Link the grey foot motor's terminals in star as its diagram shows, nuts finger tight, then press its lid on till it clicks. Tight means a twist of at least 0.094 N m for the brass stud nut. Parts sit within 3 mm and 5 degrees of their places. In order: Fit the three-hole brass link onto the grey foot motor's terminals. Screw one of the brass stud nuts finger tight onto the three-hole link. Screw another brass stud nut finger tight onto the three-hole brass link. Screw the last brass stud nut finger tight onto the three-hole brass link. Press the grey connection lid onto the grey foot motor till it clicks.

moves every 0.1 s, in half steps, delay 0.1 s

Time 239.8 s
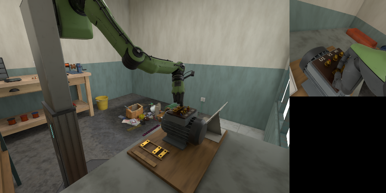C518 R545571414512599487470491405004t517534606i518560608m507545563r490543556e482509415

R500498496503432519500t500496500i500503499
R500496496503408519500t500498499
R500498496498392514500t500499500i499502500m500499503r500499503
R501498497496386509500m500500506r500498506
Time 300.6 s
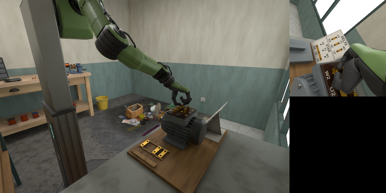C518 R546571413511597480599489501002t517534606i519558608m506543574r490540567e468494375

R497500499500502500500t500501499i500496498m500500499r500500499
Rt501509495i502489493m500500497r500500497
R499502498500504500500t502516490i503483487
Rt503518489i504482486m500500497r500500497
R498502501502502499500t502519489i503480486m500500497r500500497
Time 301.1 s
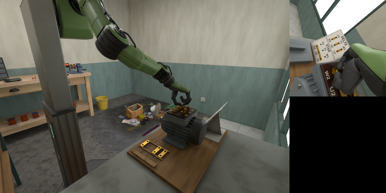C518 R546571413511597480599489500001t518534606i519558609m506543572r490540564e468494375

Rm500500497r500500497
R498502501502502499500i504480486m500500497r500500497
R498502501504508500500m500500497r500500497
R497502499506512499500
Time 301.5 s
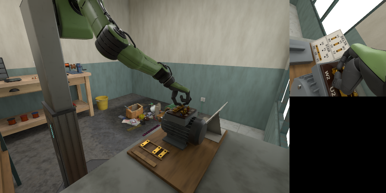C518 R546571413511598481599489499001t517535606i519558609m506544568r490540560e468495376

R497502499508516498500m500500497r500501498
R497502499508518498500
R497502499508522498500
R497502499511524499500m500501498r500501499
